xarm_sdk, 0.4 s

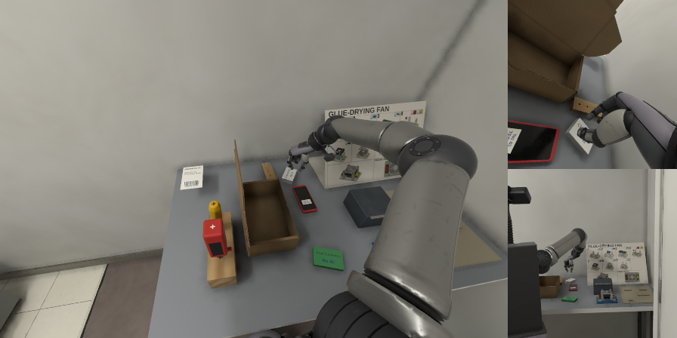R 503 -411 107, -6 -1 -100, 73 68 -5, 8, tips 13 24 105, 13 54 105, 6 36 62, -8 34 55. Base. Head -27 44. Camera 123 -41 595, 64 -33 -70, -46 -89 0
arm.set_servo_cartesian([503.0, -411.0, 106.7, -177.3, -2.1, 132.8])
arm.set_gripper_position(89)
arm.move_thumb(12.6, 24.3, 104.6)
arm.move_index(12.6, 54.2, 105.0)
arm.move_middle(5.5, 36.4, 62.5)
arm.move_ring(-8.3, 33.9, 55.2)
base.move(0.0, 0.0, 0.0)
head.move(-27.3, 44.1)

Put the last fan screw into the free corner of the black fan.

arm.set_servo_cartesian([587.2, -387.2, 86.7, -178.7, -0.6, 100.2])
arm.set_gripper_position(93)
arm.move_thumb(12.6, 24.1, 104.6)
arm.move_index(13.0, 54.2, 104.9)
arm.move_middle(5.2, 36.6, 62.0)
arm.move_ring(-8.3, 34.0, 55.1)
